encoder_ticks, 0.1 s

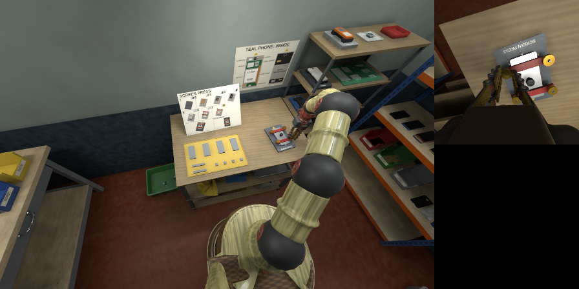R joints 34 48 22 65 0 45 150, 626 -403 64, 0 0 -100, 8 100 0, 24. Torso joints 288. Base. Camera 49 178 967, 53 -6 -85, -11 -99 0
2437,2592,2300,2783,2050,2561,3759,24,288,0,0,2048

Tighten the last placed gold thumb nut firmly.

2437,2593,2300,2782,2051,2563,3901,17,288,0,0,2048
